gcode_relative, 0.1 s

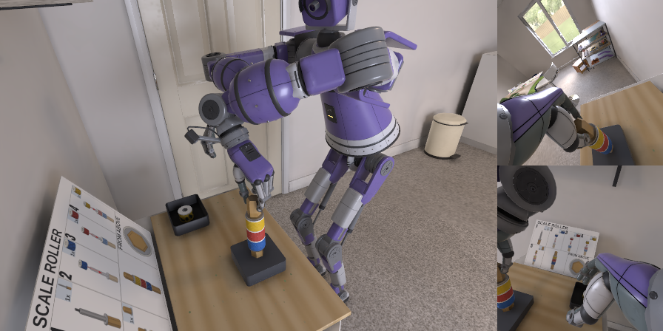R 483 73 236, 14 40 -91, 99 -11 11, 58, tips 15 10 124, 24 83 125, 6 83 125, -10 40 66. L 507 291 211, 0 0 -100, 30 -95 0, 12, tips 16 -28 124, 16 -66 125, 6 -44 71, -10 -41 63. Base. Camera 712 745 607, -35 -78 -51, -90 44 -7

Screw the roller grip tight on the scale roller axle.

T1 G91 G1 X0.0 Y0.0 Z0.0 A0.0 B0.0 C0.0 S58.5
T2 G91 G1 X0.0 Y-0.2 Z-0.3 A0.0 B0.0 C-4.0 S0.0
T2 M100 (index) -0.1 1.2 -0.1
T2 M100 (middle) 0.0 0.0 -1.0
T2 M100 (ring) 0.0 0.0 -0.9
